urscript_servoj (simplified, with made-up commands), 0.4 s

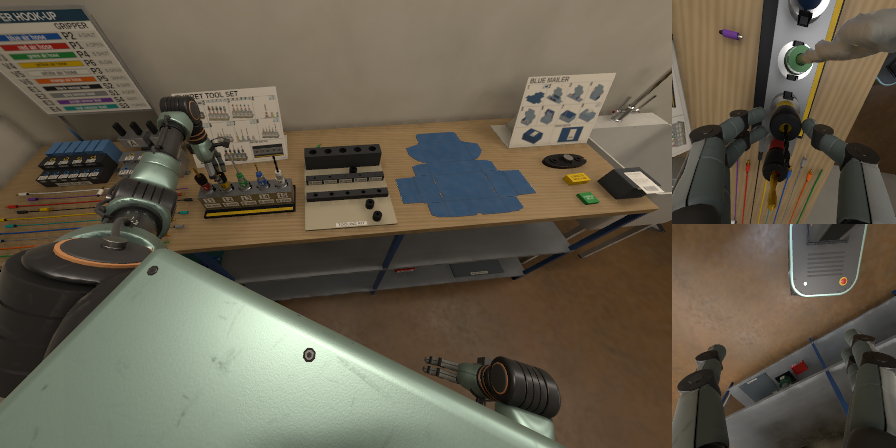R joints -36 10 135 8 -98 -83, 226 -257 47, 1 0 -100, 1 100 0, 126, tips 0 -75 146, 12 74 147, -12 74 147. L joints 33 51 54 41 -97 11, 479 652 166, 1 0 -100, -79 -62 0, 39, tips 0 29 146, 12 -27 147, -12 -27 147. Torso joints 869. Base. Head 24 57. Camera 116 31 737, 50 23 -84, 41 -91 0
right: servoj([-0.6296, 0.1761, 2.3539, 0.1431, -1.7053, -1.4404])
right: rq_move(0)
right: set_thumb([0.000, -0.075, 0.146])
right: set_index([0.012, 0.074, 0.147])
right: set_middle([-0.012, 0.074, 0.147])
left: servoj([0.5770, 0.8870, 0.9346, 0.7157, -1.6890, 0.1853])
left: rq_move(176)
left: set_thumb([0.000, 0.029, 0.146])
left: set_index([0.012, -0.027, 0.147])
left: set_middle([-0.012, -0.027, 0.147])
set_torso([0.869])
set_base([0.000, 0.000, 0.0000])
set_head([0.4246, 0.9891])

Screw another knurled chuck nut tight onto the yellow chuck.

left: servoj([0.5803, 0.8847, 0.9310, 0.7097, -1.6909, 1.0486])
left: set_index([0.012, -0.028, 0.147])
set_head([0.4231, 0.9891])
